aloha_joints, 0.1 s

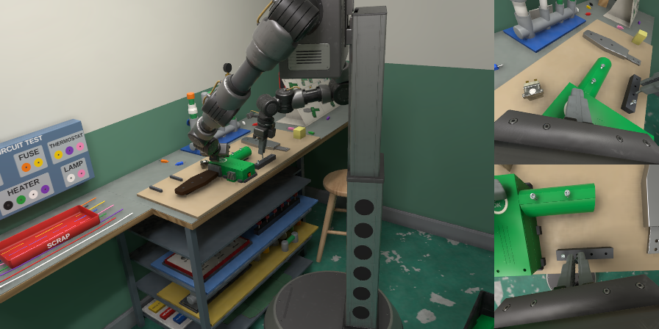R joints -17 15 -14 112 -21 -81 54, 312 -246 78, 20 -5 -98, -24 -97 0, 8. L joints 43 -10 -88 32 -26 16 28, 468 -184 79, 2 -80 -60, -100 -2 -1, 0. Torso joints 945. Base. Camera -134 1411 797, 27 -87 -41, -96 -26 -8
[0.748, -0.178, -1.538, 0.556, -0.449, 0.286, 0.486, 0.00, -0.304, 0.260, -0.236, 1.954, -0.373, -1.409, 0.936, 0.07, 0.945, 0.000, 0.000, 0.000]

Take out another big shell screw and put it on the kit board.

[0.748, -0.199, -1.553, 0.508, -0.454, 0.296, 0.487, 0.00, -0.303, 0.253, -0.226, 1.951, -0.378, -1.410, 0.930, 0.00, 0.944, 0.000, 0.000, 0.000]
